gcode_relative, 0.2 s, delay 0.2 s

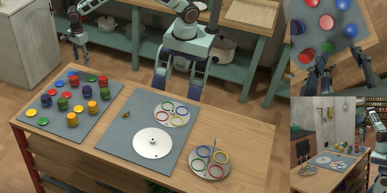R 399 -475 935, -1 2 -100, -25 -97 -1, 67. Base. Camera 1588 411 1999, -68 -28 -68, -41 91 3

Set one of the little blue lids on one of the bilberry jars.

G91 G1 X5.3 Y-22.1 Z-13.6 A0.1 B0.1 C-1.6 S67.4
